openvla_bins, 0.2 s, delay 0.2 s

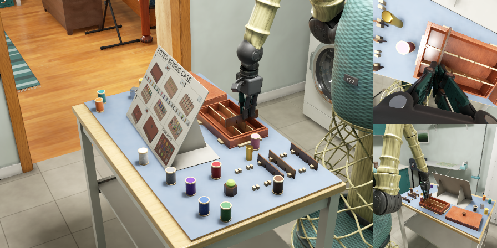R 215 -41 1875, 2 86 51, -50 -43 75, 3. Base. Camera 1032, -3 -86 -51

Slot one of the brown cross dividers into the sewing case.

128 128 128 128 128 128 0 128 128 128
